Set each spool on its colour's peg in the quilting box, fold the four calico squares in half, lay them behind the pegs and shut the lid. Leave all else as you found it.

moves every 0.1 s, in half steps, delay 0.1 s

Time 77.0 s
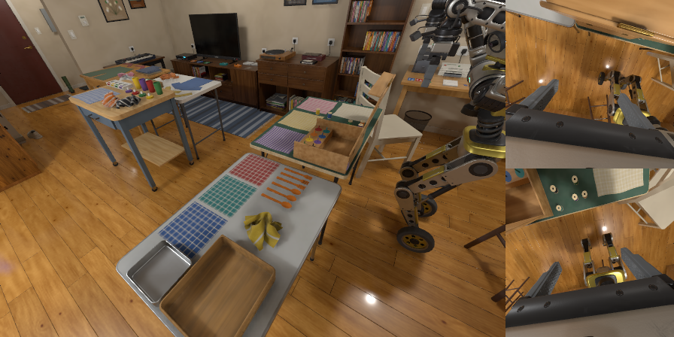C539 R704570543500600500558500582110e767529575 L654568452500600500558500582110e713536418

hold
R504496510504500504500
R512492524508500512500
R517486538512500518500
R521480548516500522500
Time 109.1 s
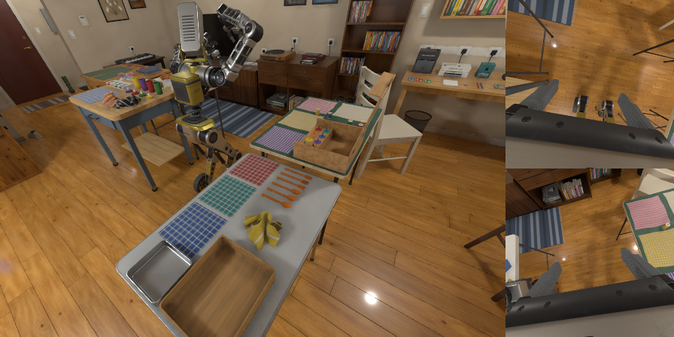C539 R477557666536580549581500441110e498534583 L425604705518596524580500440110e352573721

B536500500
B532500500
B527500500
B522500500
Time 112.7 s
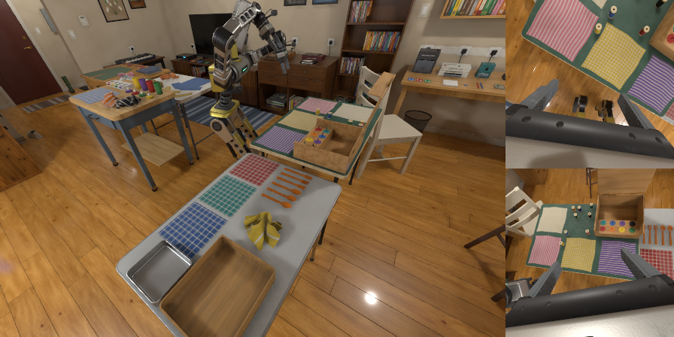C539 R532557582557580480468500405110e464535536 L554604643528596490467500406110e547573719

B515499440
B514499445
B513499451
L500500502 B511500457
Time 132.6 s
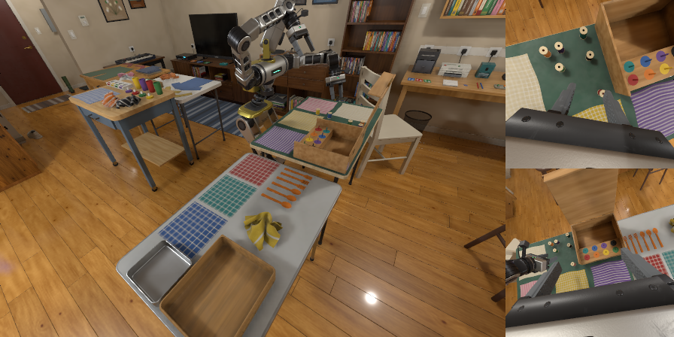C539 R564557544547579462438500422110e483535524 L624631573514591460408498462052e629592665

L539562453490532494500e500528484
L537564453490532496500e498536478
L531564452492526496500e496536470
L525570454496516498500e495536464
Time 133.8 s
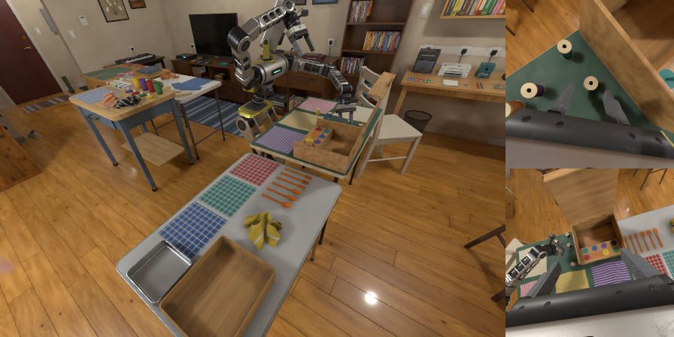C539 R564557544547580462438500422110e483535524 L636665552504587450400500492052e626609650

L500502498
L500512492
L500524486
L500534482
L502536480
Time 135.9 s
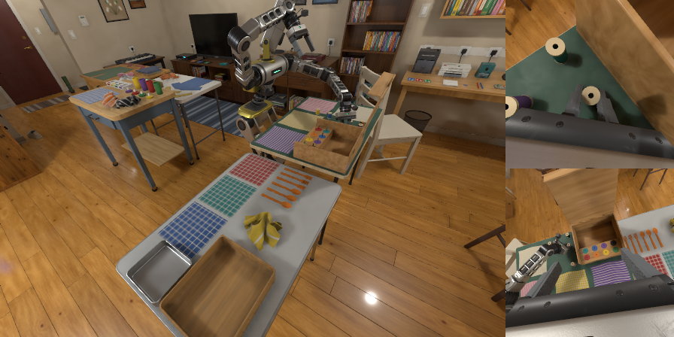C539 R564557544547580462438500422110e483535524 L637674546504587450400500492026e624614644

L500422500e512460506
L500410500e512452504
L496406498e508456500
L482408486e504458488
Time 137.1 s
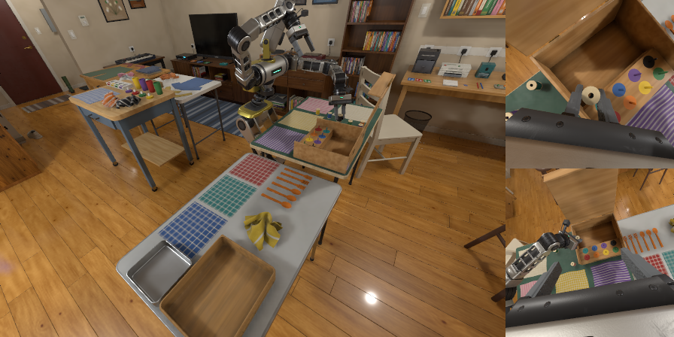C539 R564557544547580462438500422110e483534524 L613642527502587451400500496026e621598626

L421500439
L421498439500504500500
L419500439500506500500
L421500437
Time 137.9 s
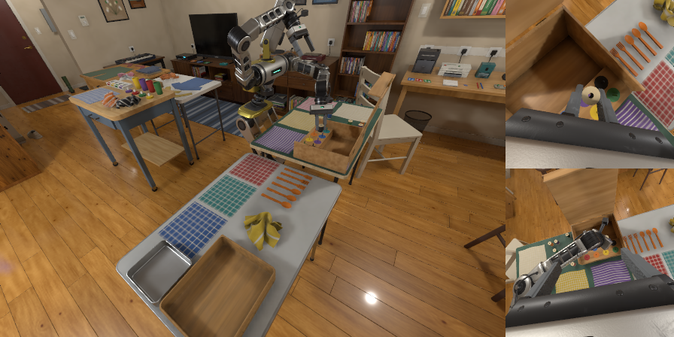C539 R564557544547580462438500422110e483535524 L580642501498587450400500503026e598597599

L469532468
L478536476
L486532482
L494518490
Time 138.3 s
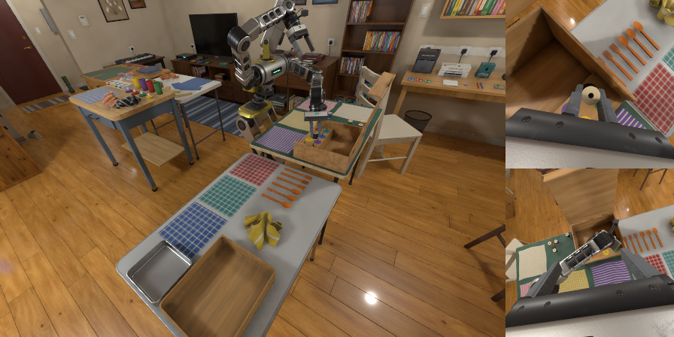C539 R564557544547580462438500422110e483535524 L573648494498587451400500504026e587600592

hold
hold
hold
R500504500 L500498500
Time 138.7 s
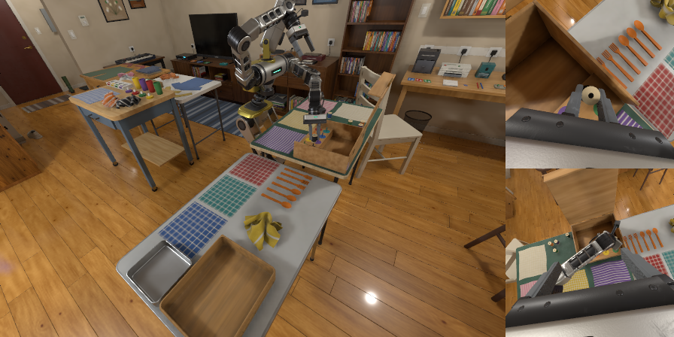C539 R564557544547580462438500422110e483535524 L572651493498587450400500504026e585601591

R500512500e500514500 Le504498500
R500522500e500524500 Le504504500
R500530500e500532500 Le504512500
R500532500e500534500 Le504516500
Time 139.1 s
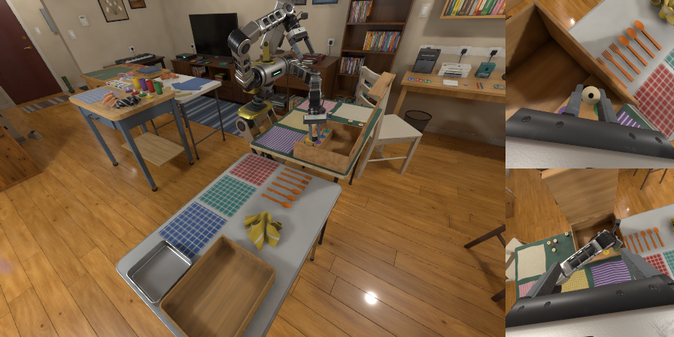C539 R564560544547580462438500422110e483537524 L572651493498587450400500504026e585602591

R500536500e500538500 Le502518500
R500536500e500536502 Le502518500
R500534500e500534500 Le500516500
R500530500e500530500 L500500500e500514500
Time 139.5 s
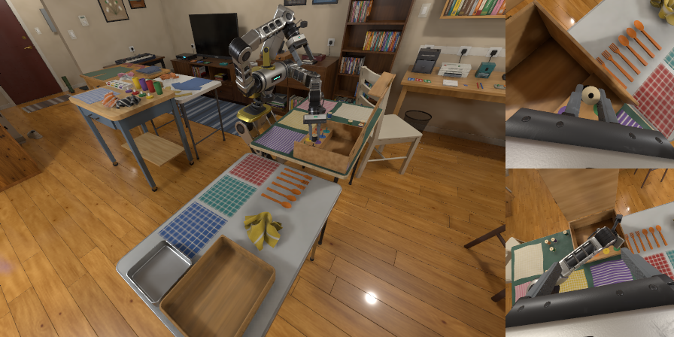C539 R564568544547580462438500422110e483545524 L572650493498587450400500504026e586605591

R500524500e500524500 Le500512500
R500516500e500516500
hold
hold
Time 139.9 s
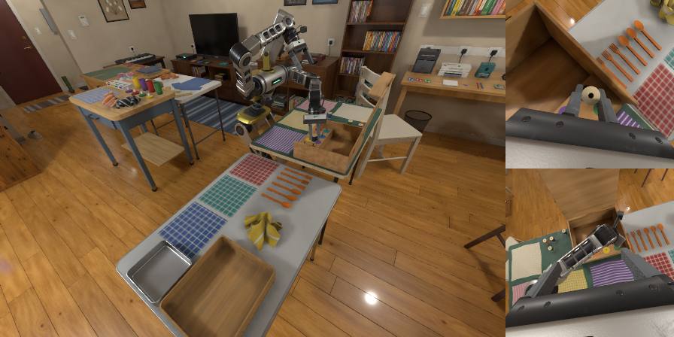C539 R564573544547579462438500422110e483550524 L572650493498587450400500504026e586608591

R500500500 L500502500
L500506498
L498510498
L498512500
L498512500
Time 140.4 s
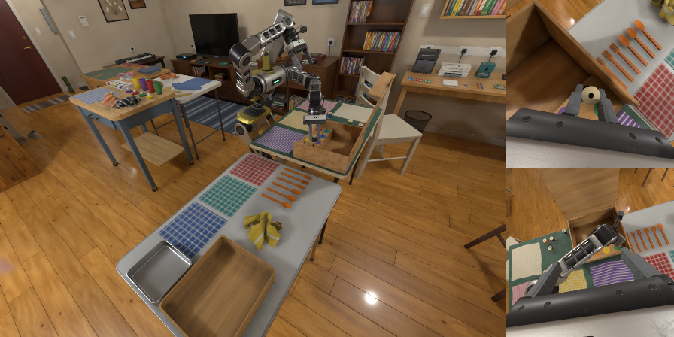C539 R564573544547580462438500422110e483550524 L572651493498587450400500504026e585608591

L500512500
L500512500
L500512500
L500512500
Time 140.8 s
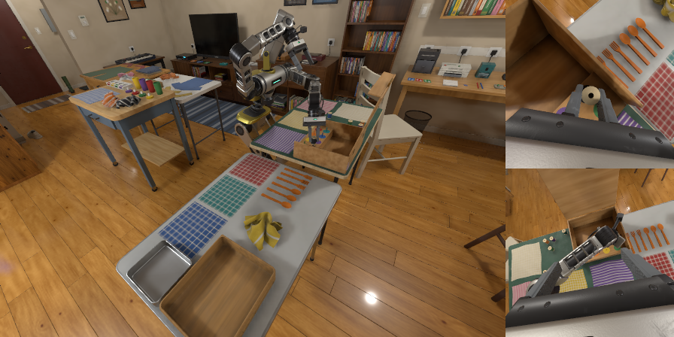C539 R564573544547580462438500422110e483550524 L572654493498587450400500504026e585610591

L500512500
L500512500
L500512500
L500512500
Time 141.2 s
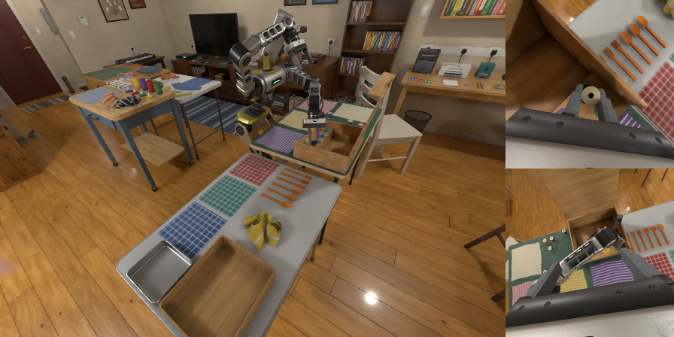C539 R564573544547580462438500422110e483550524 L572656493498587450400500504026e585611591

L500510500
L500510500
L500512500
L500514500
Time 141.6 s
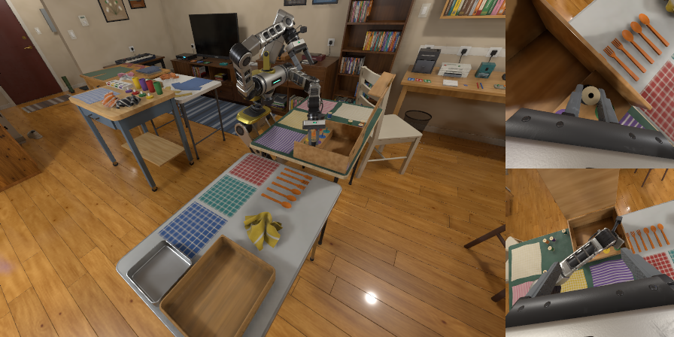C539 R564573544547580462438500422110e483550524 L572659493498587450400500504026e585612591

L500512500
L500508500
hold
hold
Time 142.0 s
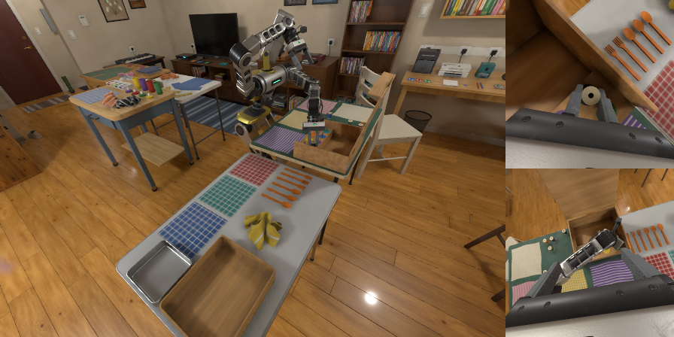C539 R564573544547579462438500422110e483550524 L572661493498587450400500504026e585614591

L500502500500500500514
hold
hold
hold
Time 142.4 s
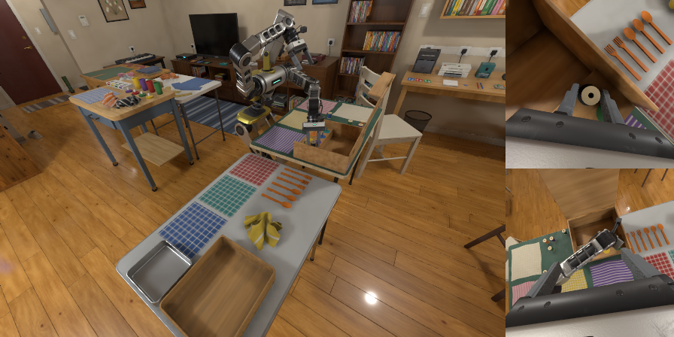C539 R564573544547580462438500422110e483550524 L572661493498587450400500504040e585614591

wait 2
R498500498 L500494504
R494500494 L500480512
R490500488 L504466518
R484500484 L504460524
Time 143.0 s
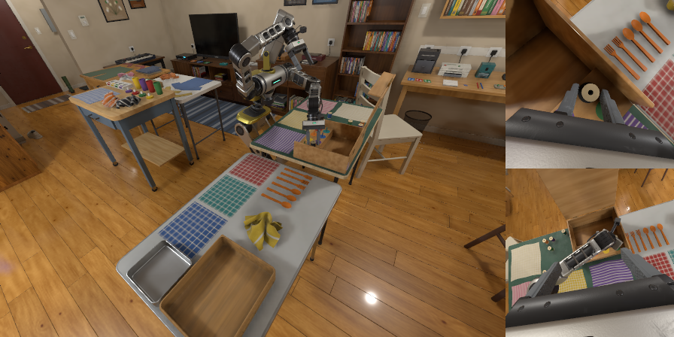C539 R564573543547580462438500422110e482551524 L572658494498587450400500504040e587613592

R476502480502500502500 L510460528500500500506
R464506473506498508500 L525460532e544478525
R449510465510498514500 L541462539e551478533
R431512455514498520500 L557462547e559480543
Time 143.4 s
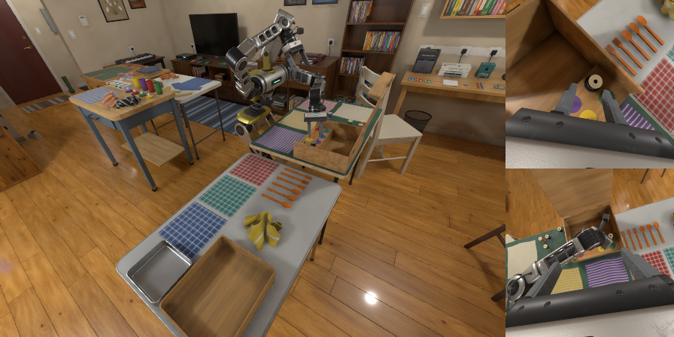C539 R557573538545582465438500421110e478554520 L576650501498587450400500504046e595609596

R427516453516498520500 L565466553
R437518461514500516500 L575474557
R452522471510500514500 L579486559
R462522479506500512500 L583496561500498500500
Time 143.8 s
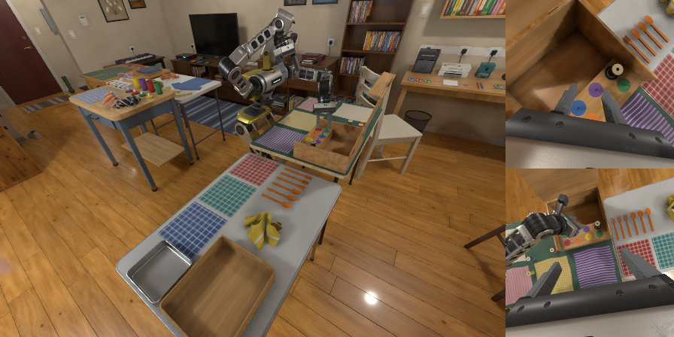C539 R543577529534590474439500421110e469561515 L590643512498586450400500504046e608606607

R466524481506498510500 L583500561e551504567
R468524484506498510500 L583502561e545502569
R470524484508500510500e480522496 L583502561502498500500e537504567
R470524484508500510500e478520496 L583502561e533506565
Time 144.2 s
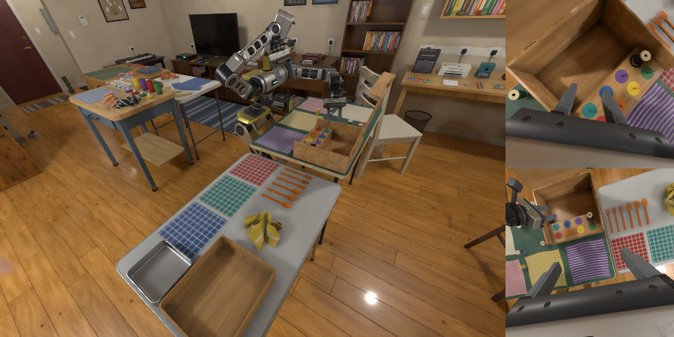C539 R536582525528594479440499420110e465567512 L608643525499586449400501503046e619607622

R468524484506500508500 L581502561e527506562
R468526484506500508500 L583502561500498500500e525504564
R468526484506500510500 L583502561
R470524484506498510500 L583502561500498500500
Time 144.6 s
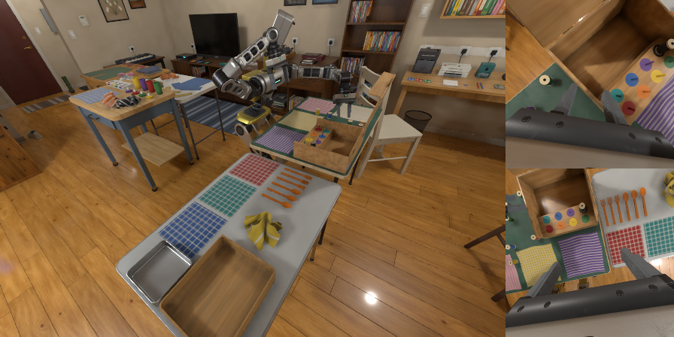C539 R529588522522596484440500420110e461572511 L626644539500586450400500501046e625608636

R470522484506498510500 L583502561
R468526484508500508500 L583502561500498500500
R468526484508500508500e478522496 L583502561
R470524484506500510500e476514502 L583502561502498500500
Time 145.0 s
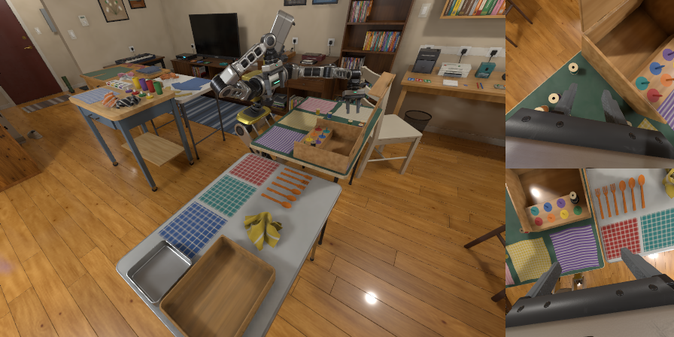C539 R523593518515598489441500419110e457578509 L643644552500586449400500501046e628610647

R470526486506498510500e474512506 L581510559
R468536486508498512500e472516508 L575528553500498500500
R468542486510498512500e474516508 L561550541
R474544490510500512500e480520504 L536576519
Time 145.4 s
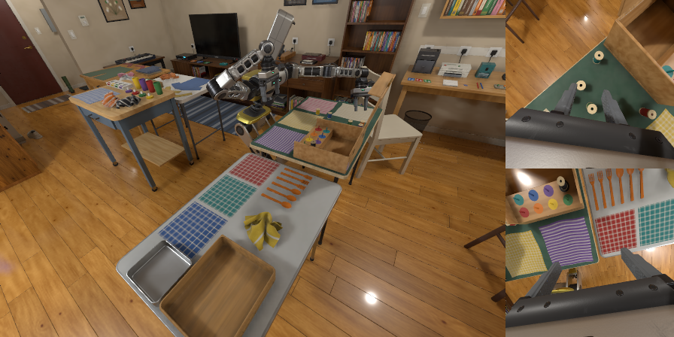C539 R516599515508600494442500419110e452582510 L660648564500586450400500499046e629611655

R482542494508500510500e488520500 L514586498
R488536496506500508500 L502580486
R492526498504500506500 L500566482
R496520498 L498556478
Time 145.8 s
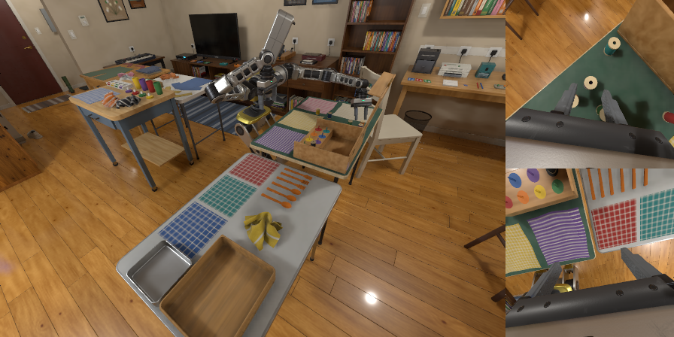C539 R513608514501600500442500419110e448586511 L663664563500586450400500499046e628618654

R498516498 L498550474
R500512498 L500542476
R500508500 L500532482
L500516492
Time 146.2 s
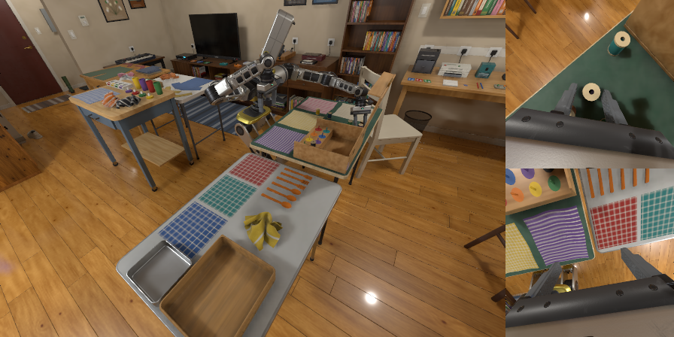C539 R512611514500600500442500419110e448588510 L663675558500587450400500499046e626623649

L500504498
hold
L500498500500500500460
L500500500500500500460
L500500500500500500465
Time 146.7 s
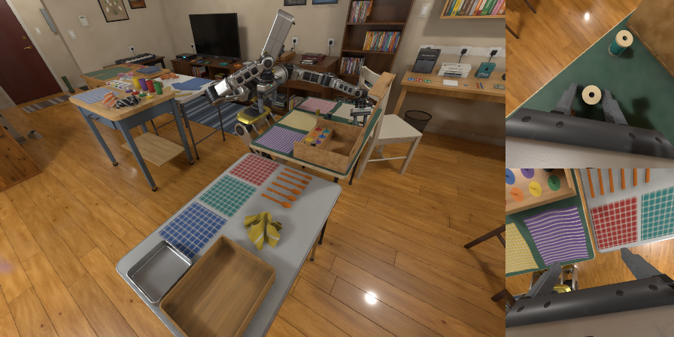C539 R512611514500600500442500419110e448588510 L663676558501587450400500499035e626624647

hold
hold
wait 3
L500480500
L500458498
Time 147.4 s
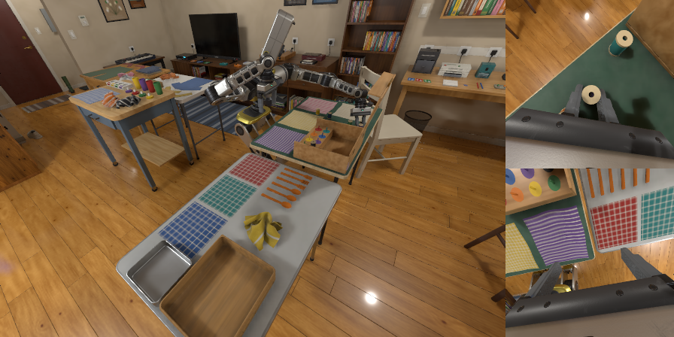C539 R512611514500600500442500419110e448588510 L663676558500587450400500499027e626624647

L498434498
L492420496e508458504
L478408488
L464408477
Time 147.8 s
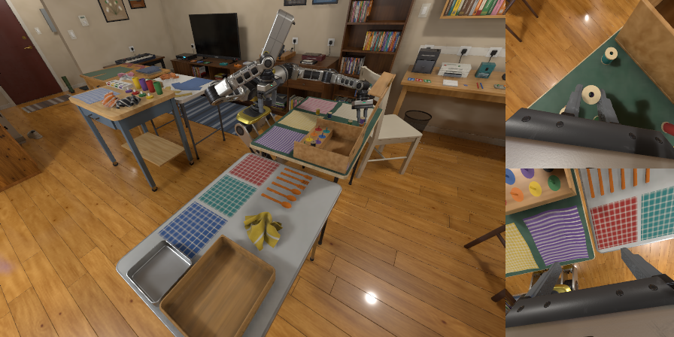C539 R512611514500600500442500419110e448588510 L662661557501586450400500499027e627618648

L451416467
L441428461500498500500
L427452455
L417474449500496500500e494482468
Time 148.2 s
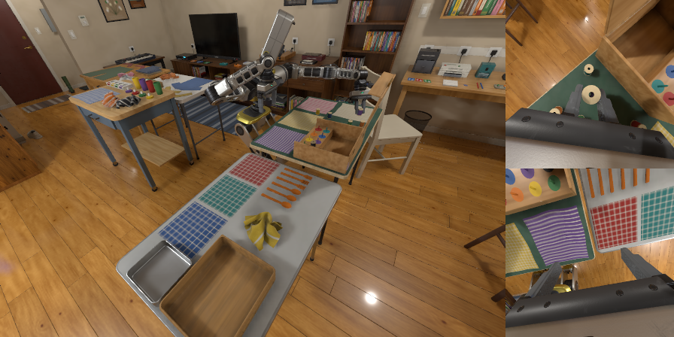C539 R512611514500600500442500419110e448588510 L651644550501586450400500498027e627611645

L413492445500496500500e493484464
L411498443500496500500
L411502445500496502500
L411500445498496502500
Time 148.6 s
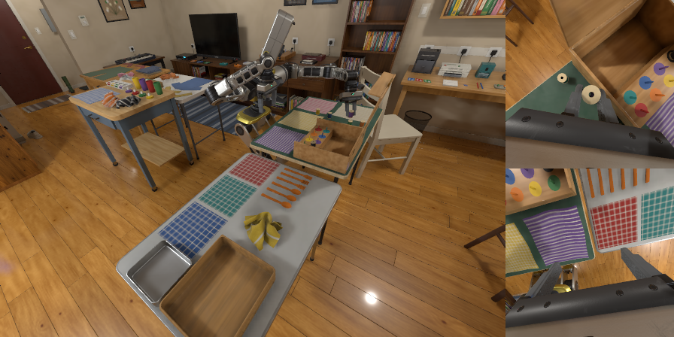C539 R512611514500600500442500419110e448588510 L632642538503587450400500495027e626607638

L411500445498496500500
L411500445500496500500
L411500445500496500500
L413500445500494500500e463486435
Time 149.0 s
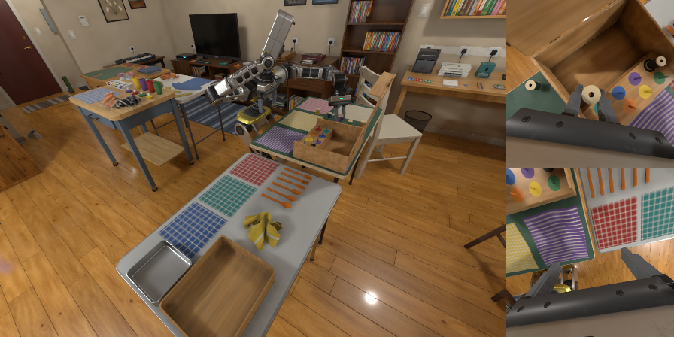C539 R512611514500600500442500419110e448588510 L613642526504587450400500492027e621607626

L413500445e459484437
L413500445500496500500
L419504451500496500500
L429510457500496500500
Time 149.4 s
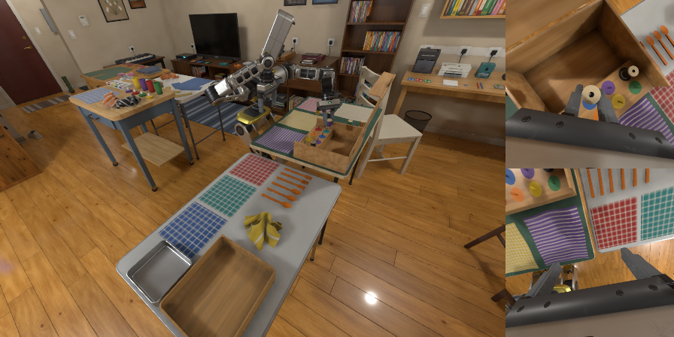C539 R512611514500600500442500419110e448588510 L594642514506587450401500488027e612604612

L447522467
L462534475
L476540484498500500500
L482536490
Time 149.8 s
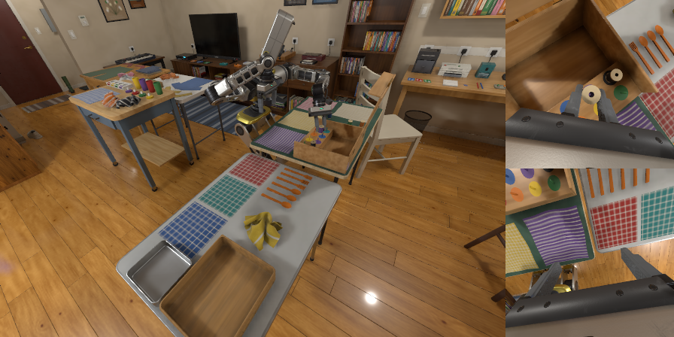C539 R512611514500600500442500419110e448588510 L584648508506587450401500487027e604606603

L492524496
hold
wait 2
L500502500
L500506502
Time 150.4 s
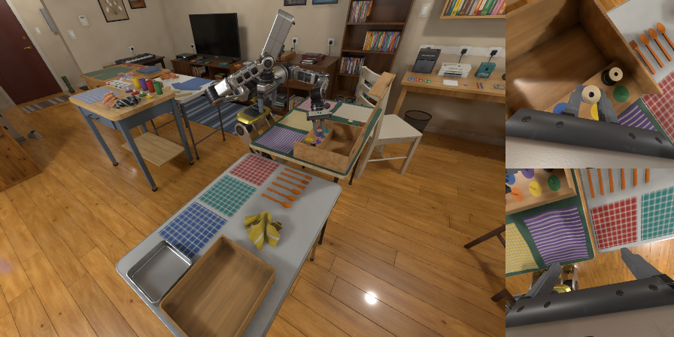C539 R512611514500600500442500419110e448588510 L582652507507586450401500487027e603609602

L500510502
L500512500
L500512500
L500512500
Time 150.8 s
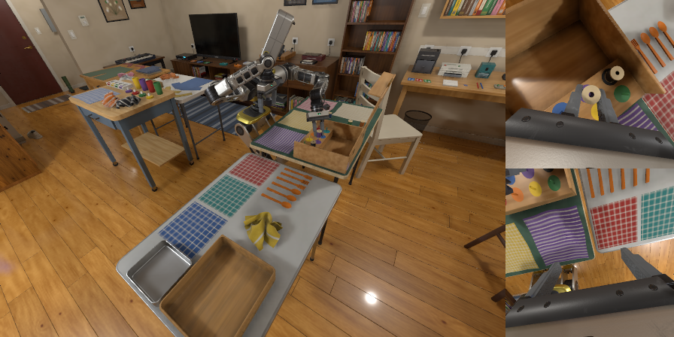C539 R512611514500600500442500419110e448588510 L582654507506586450401500487027e603610602

L500512500
L500512500
L500512500
L500512500
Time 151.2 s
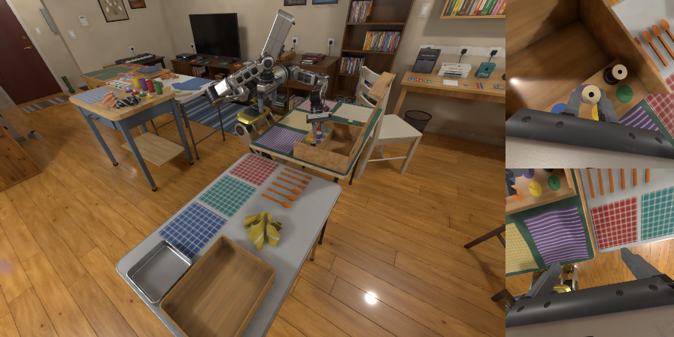C539 R512611514500600500442500419110e448588510 L582656507507586450401500487027e603611602

L500510500e500500500
L500510500e500498500
L500510500
L500512500
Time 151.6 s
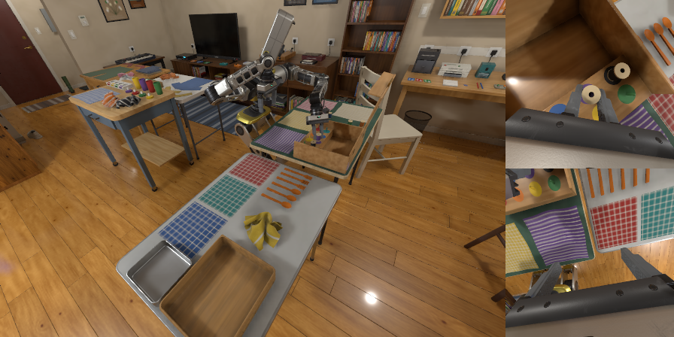C539 R512611514500600500442500419110e448588510 L582659507507586450401500487027e603612602

L500512500
L500510500
L500506500
hold
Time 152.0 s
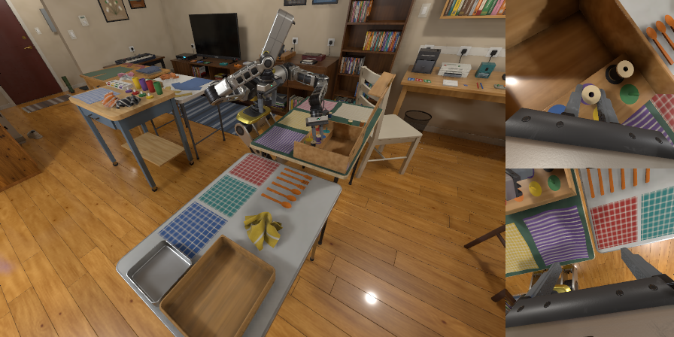C539 R512611514500600500442500419110e448588510 L582661507507586450401500487027e603613602

hold
L500500500500500500513
hold
hold
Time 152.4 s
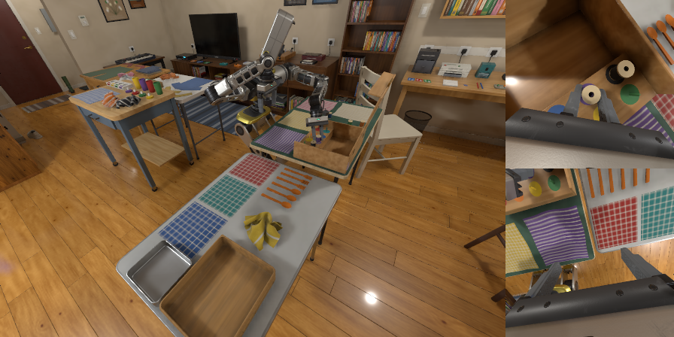C539 R512611514500600500442500419110e448588510 L582661507507586450401500487040e603613602

hold
hold
L498488508
L498472516
L498460522
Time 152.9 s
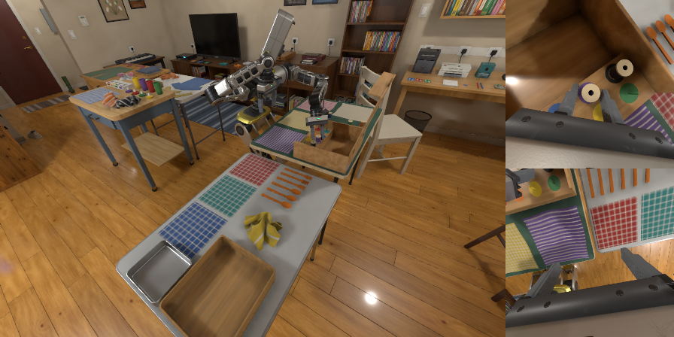C539 R512611514500600500442500419110e448588510 L582660508507586450401500487040e603613603

L500454526
L504450532
L509446536
L508460528
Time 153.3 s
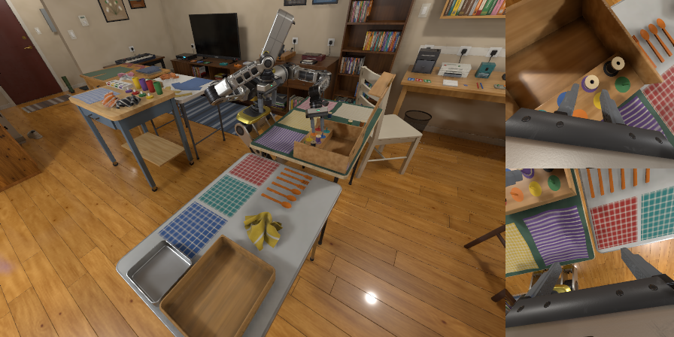C539 R512611514500600500442500419110e448588510 L582650514507586450401500487040e607608607

hold
hold
hold
L512500526500498500506e518494520
